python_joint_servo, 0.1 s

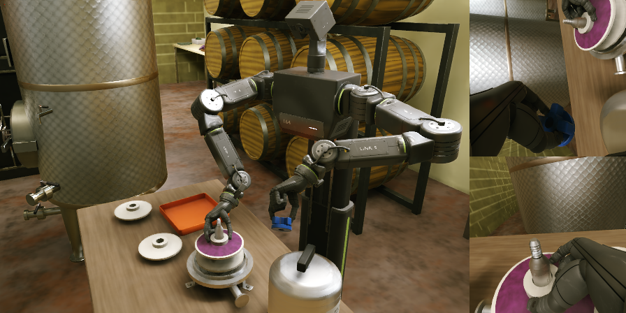R joints 90 6 -139 92 11 -57 -168, 570 30 142, 39 62 -68, 84 -54 0, 35, tips 13 6 104, 13 72 105, 5 36 62, -8 34 56, -18 33 50. L joints 81 68 -92 118 36 -44 2, 568 264 303, 58 39 -71, -56 83 0, 14, tips 13 -19 104, 13 -54 105, 5 -38 53, -9 -36 47, -19 -35 43. Torso joints 926. Camera 1203 744 802, -65 -66 -38, -71 71 -1
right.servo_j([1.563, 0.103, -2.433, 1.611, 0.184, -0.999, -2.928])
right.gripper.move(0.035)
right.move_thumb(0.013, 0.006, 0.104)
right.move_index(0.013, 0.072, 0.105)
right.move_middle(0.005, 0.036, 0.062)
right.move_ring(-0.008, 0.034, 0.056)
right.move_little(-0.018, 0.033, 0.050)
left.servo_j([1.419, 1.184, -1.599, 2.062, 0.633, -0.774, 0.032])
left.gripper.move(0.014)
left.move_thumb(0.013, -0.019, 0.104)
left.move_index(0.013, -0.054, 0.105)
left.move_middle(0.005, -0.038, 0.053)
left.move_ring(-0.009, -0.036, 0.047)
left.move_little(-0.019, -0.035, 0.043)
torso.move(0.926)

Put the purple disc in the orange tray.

right.servo_j([1.562, 0.101, -2.433, 1.608, 0.186, -0.998, -2.929])
right.gripper.move(0.018)
right.move_thumb(0.013, 0.018, 0.104)
right.move_index(0.013, 0.061, 0.105)
right.move_middle(0.005, 0.036, 0.061)
right.move_ring(-0.008, 0.034, 0.054)
right.move_little(-0.018, 0.033, 0.048)
left.servo_j([1.420, 1.183, -1.599, 2.060, 0.634, -0.774, 0.031])
left.gripper.move(0.000)
left.move_thumb(0.014, -0.035, 0.100)
left.move_index(0.015, -0.038, 0.100)
left.move_middle(0.005, -0.037, 0.053)
left.move_ring(-0.009, -0.035, 0.047)
left.move_little(-0.018, -0.036, 0.043)
